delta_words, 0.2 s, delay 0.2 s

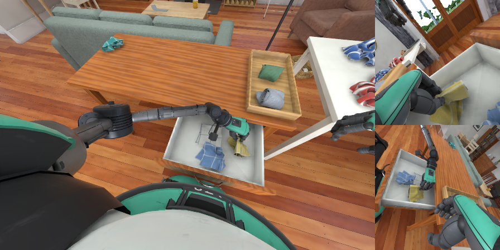R 441 343 126, 3 100 -2, -72 3 69, 45, tips 15 16 125, 21 77 126, 4 77 126, -12 78 122, -27 80 110. L 223 552 227, 26 96 -8, -93 27 25, 0, tips 18 -39 124, 21 -53 126, 4 -44 124, -13 -47 122, -28 -49 109. Base. Head 15 54. Camera 1277, -3 87 49, 100 3 0

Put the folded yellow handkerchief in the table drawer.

R right 0 open 1t500499500l500500500 L left 9 down 6 away 2 tipnear 1 tipright 2t499480492i498514494m501504497r500500500l500499500 B500500500
